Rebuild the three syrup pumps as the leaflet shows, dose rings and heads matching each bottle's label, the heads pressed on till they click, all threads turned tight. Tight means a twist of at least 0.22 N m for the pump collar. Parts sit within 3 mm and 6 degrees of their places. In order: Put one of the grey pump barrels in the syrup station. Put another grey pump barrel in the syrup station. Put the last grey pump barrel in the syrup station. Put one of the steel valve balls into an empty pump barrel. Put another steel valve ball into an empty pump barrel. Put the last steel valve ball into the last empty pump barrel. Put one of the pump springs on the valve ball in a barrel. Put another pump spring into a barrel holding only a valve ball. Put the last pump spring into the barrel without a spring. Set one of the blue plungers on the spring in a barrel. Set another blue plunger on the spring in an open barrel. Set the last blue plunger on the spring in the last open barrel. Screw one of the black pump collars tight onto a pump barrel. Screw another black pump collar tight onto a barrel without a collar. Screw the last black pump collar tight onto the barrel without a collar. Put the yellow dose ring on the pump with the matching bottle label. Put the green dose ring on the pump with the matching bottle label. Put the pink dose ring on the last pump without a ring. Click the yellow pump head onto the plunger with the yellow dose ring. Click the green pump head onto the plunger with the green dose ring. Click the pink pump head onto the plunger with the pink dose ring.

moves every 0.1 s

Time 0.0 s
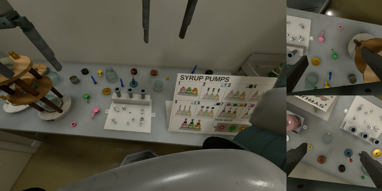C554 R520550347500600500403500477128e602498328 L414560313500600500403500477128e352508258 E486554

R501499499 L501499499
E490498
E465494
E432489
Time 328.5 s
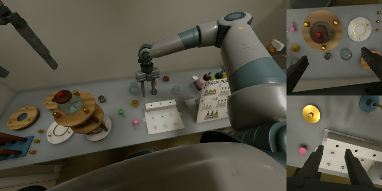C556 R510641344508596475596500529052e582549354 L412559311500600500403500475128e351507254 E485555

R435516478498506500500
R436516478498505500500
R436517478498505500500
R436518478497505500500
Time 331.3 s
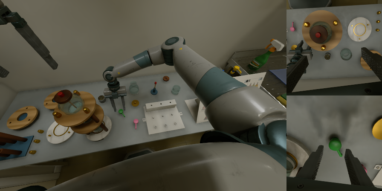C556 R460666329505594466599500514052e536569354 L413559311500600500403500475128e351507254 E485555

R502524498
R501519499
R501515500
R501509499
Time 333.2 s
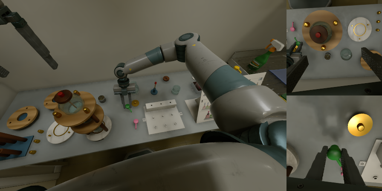C556 R476661334503594466600500509032e551567356 L413559311500600500403500475128e351507254 E485555

R565479520500505500500
R565481520500505500500
R565481519500505500500e563482494
R565481519499505499500
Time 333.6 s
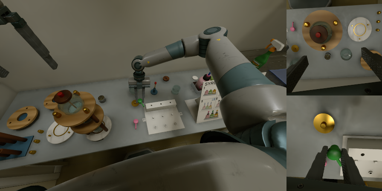C556 R498655341500594466600501502032e574561355 L412559311500600500403500475128e351507254 E485555

R565481520500505499500
R565481520500505499500
R564481520500505500500
R565482519500505500500
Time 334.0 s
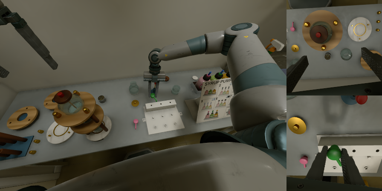C556 R517650347499594466600500497032e595555350 L412559311500600500403500475128e351507254 E485555

R564482519500505500500
R565481519500504499500e548488476 Le501500502
R564481520500505499500e545488474
R564481520500505499500e541488474
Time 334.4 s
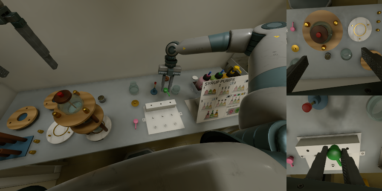C556 R542642355496594466600501490032e613551341 L412559311500600500403500475128e351507254 E485555

R564482520500505499500
R564481520500505500500
R564481519500505500500
R564481519500505500500
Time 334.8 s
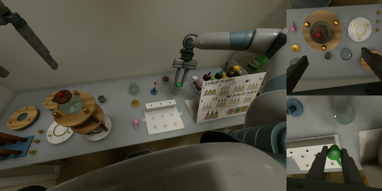C556 R561637361494594466599501485032e627549330 L412559311500600500403500475128e351507254 E485555

R564481519500505499500
R564481520500505499500
R563481520500505499500e516494483
R563481520500505499500
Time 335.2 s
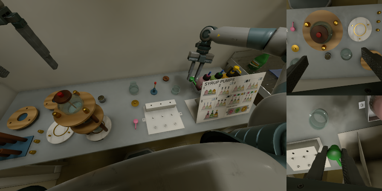C556 R583631368492594467598501479032e636548322 L412559311500600500403500475128e351507254 E485555

R564481519500505499500
R564481519500504499500
R564481519500505499500
R563481520500505499500
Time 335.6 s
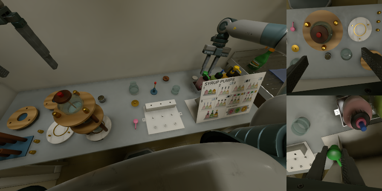C556 R607624376490594467596501472032e639547318 L412559311500600500403500475128e351507254 E485555

R563481520500505499500
R563481520501505499500
R563482520501504499500e488494513
R562484520501504499500
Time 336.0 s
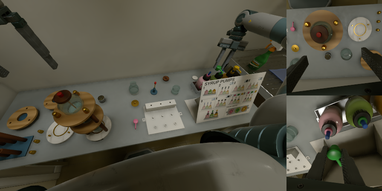C556 R629618383487594468594501467032e638547319 L412559311500600500403500475128e350507254 E485555

R557489518500504499500
R550497515500504498500
R533508510
R518515506
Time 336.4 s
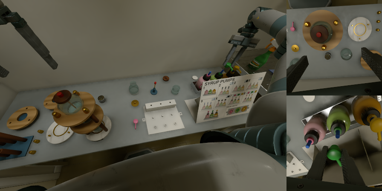C556 R645618387486594468593501462032e631547326 L412559311500600500403500475128e351507254 E485555

R506514502
hold
hold
hold
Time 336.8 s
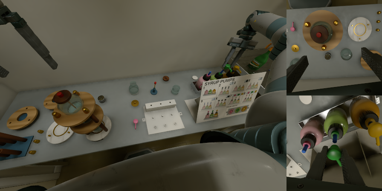C556 R646621388487594468593500463032e629550328 L412559311500600500403500475128e350507254 E485555

hold
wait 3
R498498497
R497498497
R497498497
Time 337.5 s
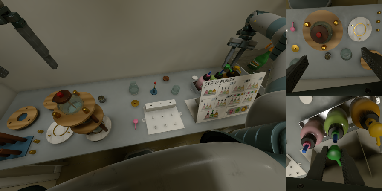C556 R646621388487594468593500463032e630549328 L412559311500600500403500475128e351507254 E485555

hold
hold
hold
R500504501
R501510503
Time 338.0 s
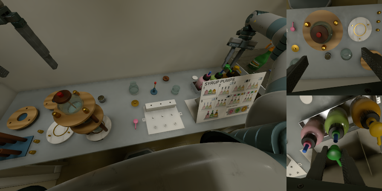C556 R646622388487594468593500463032e630550328 L412559311500600500403500475128e351507254 E485555

R501514503
R500514502
R500511500
R499508499
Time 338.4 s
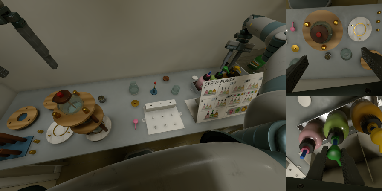C556 R646627389487594468593500463032e627553331 L412559311500600500403500475128e351507254 E485555

R499505498
hold
hold
hold
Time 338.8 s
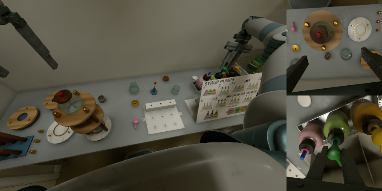C555 R646627390487594468593500463032e626554332 L412559311500600500403500475128e351507254 E485555

hold
hold
R500506498
R501509498
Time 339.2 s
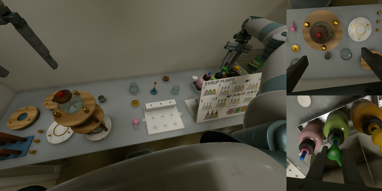C555 R646628390487594468593500463032e626554332 L412559311500600500403500475128e351507255 E485555

R501512498
R501512499
R501515499
R502517499
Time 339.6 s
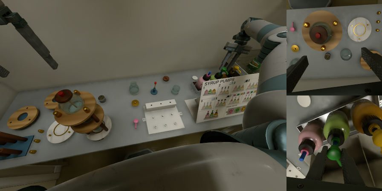C555 R647629390487594468593500463032e626555333 L412559311500600500403500475128e351507255 E485555

R502517499
hold
hold
R502505499
R502498499
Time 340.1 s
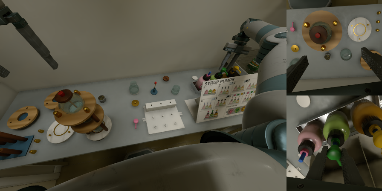C555 R647630390487594468593500463032e625556334 L412559312500600500403500475128e351507255 E485555

R502497499
hold
R500498498
R500500498
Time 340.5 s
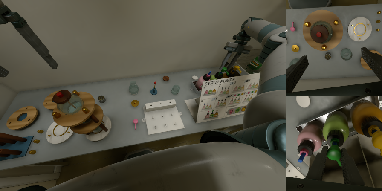C556 R646629389487594468593500463032e625555332 L412559311500600500403500475128e351507254 E485555

R499501498
R499501498501501500516
hold
hold
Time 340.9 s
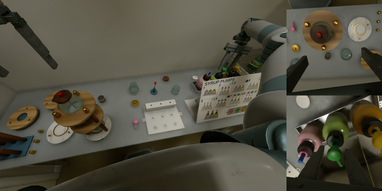C556 R647630389487594468593500462048e626555331 L412559311500600500403500475128e351507254 E485555

R499498498500500500500
R499495498
R497480498
R494466497500500500504
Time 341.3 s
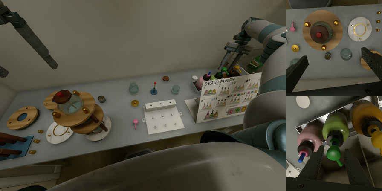C556 R647628389487594468593500462048e626554331 L412559311500600500403500475128e351507254 E485555

R483467493501500499500
R471479488
R460490484501500499500
R450499483501500500500e520493478
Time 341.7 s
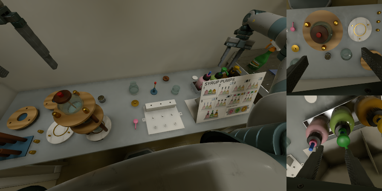C556 R641621388488594469593499462052e634548323 L412559311500600500403500475128e351507254 E485555

R442505481502500500500e518496480
R436510480502500500500e514500483
R434511478502500500500e509501490
R434512478e504502495
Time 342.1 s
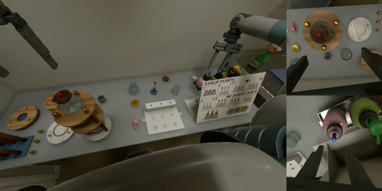C556 R621623382489595471593499463052e640547317 L412559311500600500403500475128e351507254 E485555

R434513478502500501500e501501499
R434513478502500501500
R434513478502501500500
R434513478502501500500
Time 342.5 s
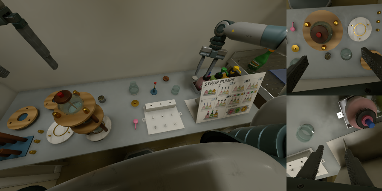C556 R600627375490596474593499463052e640548316 L412559311500600500403500475128e351507254 E485555

R434513478
R435513478502500500500
R436513476e482500520
R436513474502500500500e480497521
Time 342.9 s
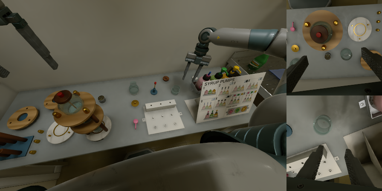C556 R575633367491597476593499462052e636548321 L412559311500600500403500475128e351507254 E485555

R438513472502500500500
R439513469502500500500
R441513466502500500500
R443513464
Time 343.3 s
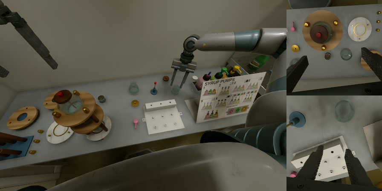C556 R554637358492597479593499463052e629548329 L412559311500600500403500475128e351507254 E485555

R444513461502500500500e470503525
R445512460e467501526
R446512459502500500500
R446513459502500500500
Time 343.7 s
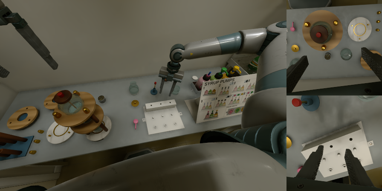C556 R535642345493598481593500462052e618549338 L412559311500600500403500475128e351507254 E485555

R446513459502500500500
R446513460502500500500e446508529
R447513459502500500500
R446513459502500500500
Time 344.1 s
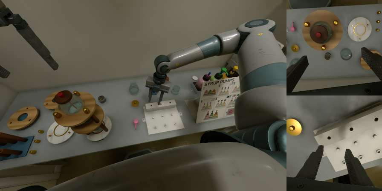C556 R516648332494598483593500463052e600552348 L412560311500600500403500475128e351507254 E485555

R447513458
R447514460502500500500e431518519
R449516461502500500500e430519515
R454519465502500500500e434521510
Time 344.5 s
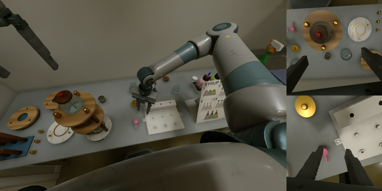C556 R498652318495599486593500463052e577557355 L412560311500600500403500475128e351507254 E485555

R462521471e445522505
R476523481501500500500
R488523489
R497516495
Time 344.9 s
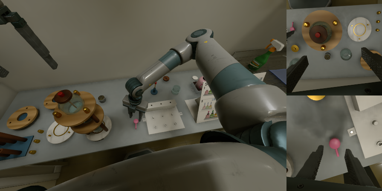C556 R488659311495599487593499463052e562564356 L412559311500600500403500475128e352507254 E485555

R500508498
R501502499
hold
hold
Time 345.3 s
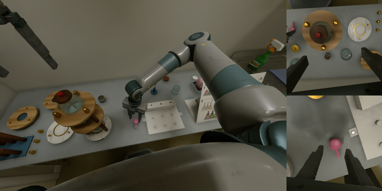C556 R488662310495599487593500463052e562566356 L412559311500600500403500475128e351507254 E485555

hold
hold
R502500500
R503500500
R503500500
